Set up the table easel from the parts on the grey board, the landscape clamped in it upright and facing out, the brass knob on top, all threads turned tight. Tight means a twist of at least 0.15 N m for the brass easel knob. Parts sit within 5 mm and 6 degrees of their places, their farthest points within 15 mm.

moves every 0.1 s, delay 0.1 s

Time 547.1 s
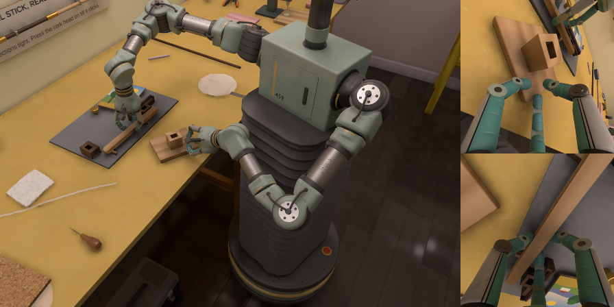C546 R407725502500600500414500551033t500485650i522518647m478519647e435649565 L463724481438557554457418538023t500520647i517491646m483491646e539708394

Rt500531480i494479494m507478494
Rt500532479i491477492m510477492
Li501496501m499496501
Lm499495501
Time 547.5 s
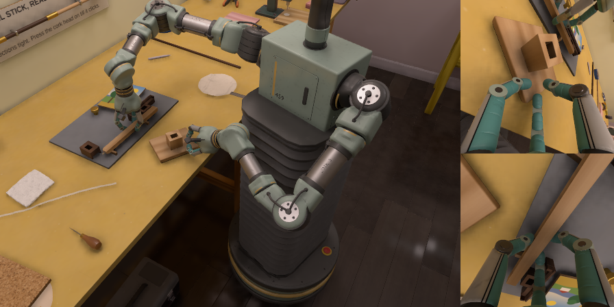C546 R407725502500600500414500551032t500486650i522519647m478519647e435649565 L463724481438557554457418538023t500520647i517491647m483491647e539708393

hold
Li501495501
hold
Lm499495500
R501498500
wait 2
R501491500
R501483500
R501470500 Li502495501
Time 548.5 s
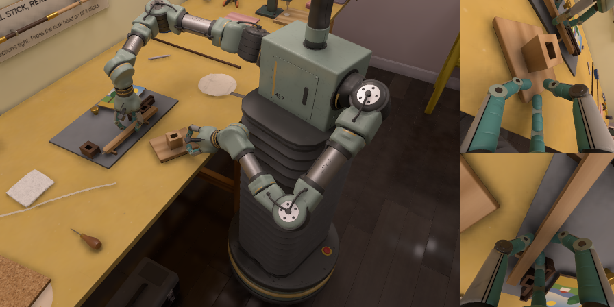C546 R407725502500600500414500551032t500486649i522518647m479519647e435649565 L463724481438557554457418538023t500520647i517490647m483490646e539708393

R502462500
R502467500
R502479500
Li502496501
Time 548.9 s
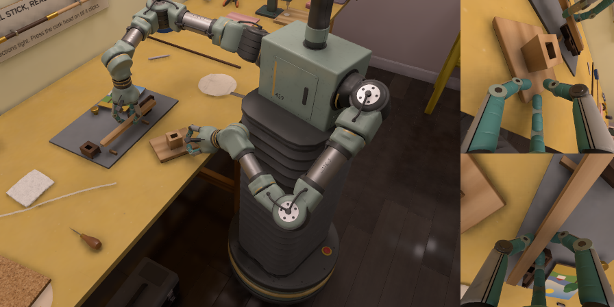C546 R407715502500600500414500551032t500486649i522518647m479519647e436646566 L463724481438557554457418538024t500520647i517490647m483490646e539708393

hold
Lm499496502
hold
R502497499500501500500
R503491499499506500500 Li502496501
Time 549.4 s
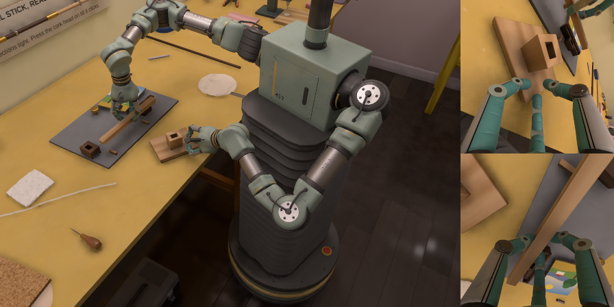C546 R407713502500600500414500551032t500486649i522518647m479519647e436645566 L463724481438557554457418538023t500520647i517490646m483490647e539708393

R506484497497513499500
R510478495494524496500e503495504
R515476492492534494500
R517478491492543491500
